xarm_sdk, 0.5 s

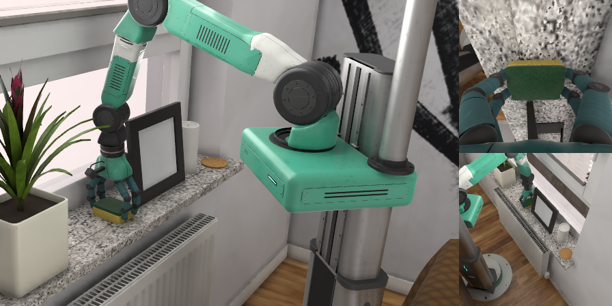R 397 -342 762, -5 -4 -100, 66 -75 0, 85, tips 18 -50 147, 18 51 146, -18 51 146, -18 -51 147. Camera 610 1105 1462, -31 -88 -34, -95 30 9
arm.set_servo_cartesian([397.5, -341.8, 761.6, -179.9, 3.7, 41.5])
arm.set_gripper_position(574)
arm.move_thumb(18.4, -49.9, 146.9)
arm.move_index(18.4, 51.3, 146.5)
arm.move_middle(-18.4, 50.9, 146.4)
arm.move_ring(-18.4, -50.8, 146.5)

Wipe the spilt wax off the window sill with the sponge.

arm.set_servo_cartesian([395.4, -353.3, 763.7, -180.2, 3.9, 45.0])
arm.set_gripper_position(471)
arm.move_thumb(18.4, -47.4, 147.1)
arm.move_index(18.4, 48.8, 146.7)
arm.move_middle(-18.4, 49.1, 146.5)
arm.move_ring(-18.4, -48.8, 146.7)
